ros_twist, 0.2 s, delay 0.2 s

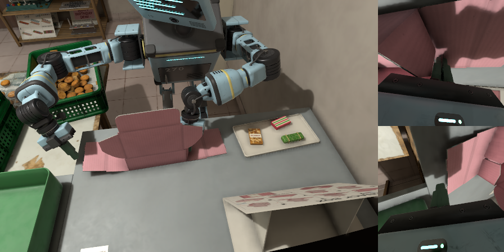R 572 -462 61, 30 38 -87, -18 92 34, 0. L 567 -38 21, 41 -13 -90, 30 95 0, 3. Base. Camera 1121 -85 808, -64 6 -76, 12 99 -2

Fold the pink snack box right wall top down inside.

right_twist: {linear: {x: 0.002, y: 0.043, z: -0.076}, angular: {x: 0.12, y: 0.04, z: -0.11}}
right_gripper: {position: 0.000}
left_twist: {linear: {x: 0.000, y: 0.000, z: 0.000}, angular: {x: 0.00, y: 0.00, z: 0.00}}
left_gripper: {position: 0.004}
cmd_vel: {linear: {x: 0.000, y: 0.000}, angular: {z: 0.00}}
